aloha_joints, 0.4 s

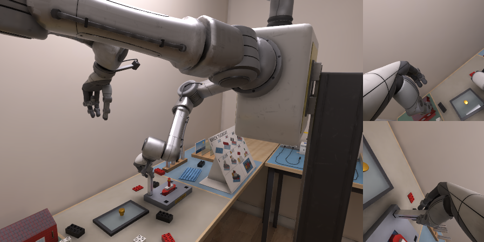R joints 75 11 -114 95 41 -96 106, 552 -8 931, 1 -55 -84, 100 0 0, 13, tips 16 36 136, 25 65 137, 6 64 137, -11 41 64. L joints 75 81 -64 123 -111 68 -121, 543 241 1248, -1 0 -100, -100 10 0, 47, tips 13 -19 134, 26 -82 136, 7 -83 136, -11 -43 71. Torso joints 919. Base. Camera -82 701 1387, 54 -82 -21, -83 -55 2
[1.314, 1.412, -1.117, 2.143, -1.931, 1.195, -2.105, 0.46, 0.013, -0.019, 0.134, 0.026, -0.082, 0.136, 0.007, -0.083, 0.136, -0.011, -0.043, 0.071, 1.304, 0.191, -1.985, 1.654, 0.711, -1.682, 1.849, 0.12, 0.016, 0.036, 0.136, 0.025, 0.065, 0.137, 0.006, 0.064, 0.137, -0.011, 0.041, 0.064, 0.919, 0.000, 0.000, 0.000]

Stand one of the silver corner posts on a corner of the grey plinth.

[1.313, 1.413, -1.117, 2.143, -1.931, 1.195, -2.105, 0.46, 0.013, -0.019, 0.134, 0.026, -0.082, 0.136, 0.007, -0.084, 0.136, -0.011, -0.043, 0.071, 1.295, 0.180, -2.001, 1.641, 0.694, -1.680, 1.850, 0.00, 0.019, 0.051, 0.132, 0.024, 0.057, 0.135, 0.006, 0.056, 0.133, -0.011, 0.041, 0.064, 0.919, 0.000, 0.000, 0.000]
